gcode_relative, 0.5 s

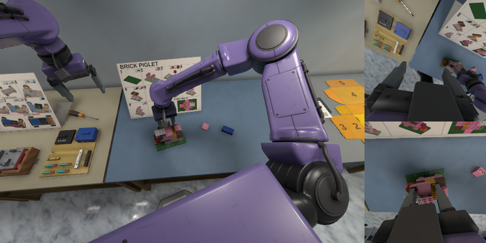R 472 -94 121, 0 0 -100, -9 -100 0, 50. L 560 145 339, 0 0 -100, 0 -100 0, 94. Base. Camera 115 -27 695, 50 -21 -84, -38 -92 0

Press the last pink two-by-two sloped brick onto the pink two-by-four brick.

T1 G91 G1 X-1.2 Y-9.2 Z22.8 A0.0 B-0.1 C-1.8 S50.4
